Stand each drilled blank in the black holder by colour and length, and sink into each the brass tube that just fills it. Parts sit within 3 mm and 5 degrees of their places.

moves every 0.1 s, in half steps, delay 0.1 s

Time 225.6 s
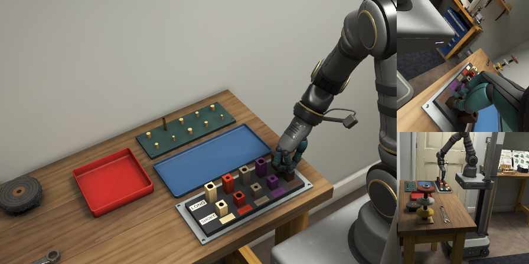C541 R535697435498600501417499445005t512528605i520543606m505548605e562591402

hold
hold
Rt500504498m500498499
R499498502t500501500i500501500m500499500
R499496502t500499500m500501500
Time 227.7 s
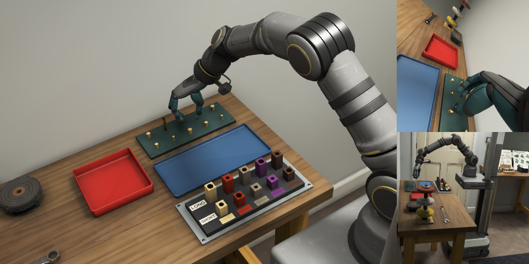C541 R474689479501600499401501514024t512521605i520558605m505558605e537611417

R417524561502528501500
R450528538502518501500
R477528521
R495520507501504503500
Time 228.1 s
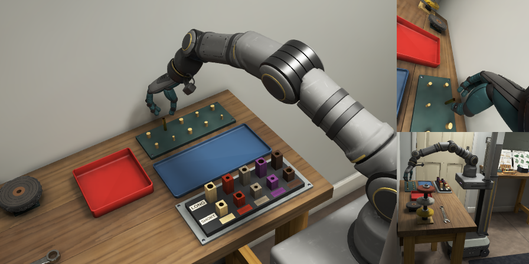C541 R463694487501600500404501527024t512521605i520558605m505558605e530623421

hold
hold
R501500503
hold
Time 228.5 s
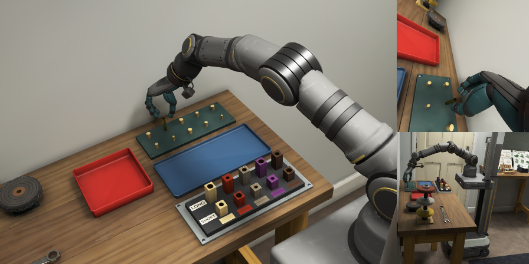C541 R463695487500600500404500527024t512521605i520558605m505558605e530624421

hold
hold
R502508501t500503500i500498500m500497500
R502518501t500506500i500495500m500495500
R502524501m500495500
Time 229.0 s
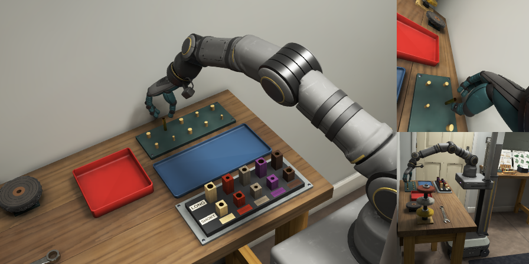C541 R462695488500600500404500527024t513521605i520558605m505558605e530624421

R502522501t500505500i500495500m500495500e492512499
R502514501t500505500i500495500m500495500e493508497
Rt500505500i500495500m500495500e494504498
Rt500505500i500495500m500495500
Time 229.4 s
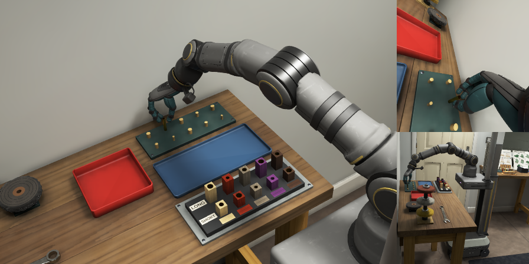C541 R463699488500600500404500527011t513528605i520552605m505551606e529626422

Rt500505500i500495500m500495500
Rt500505500i500495500m500494500
Rt500503500i500494500
Rt500503499i500499499m500499499
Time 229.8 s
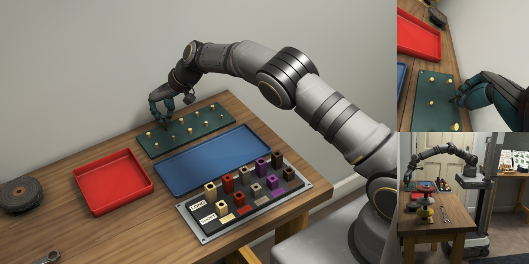C541 R463699488500600500404500527001t513532605i520546606m505545606e529626422

hold
hold
R503484499
R503468497
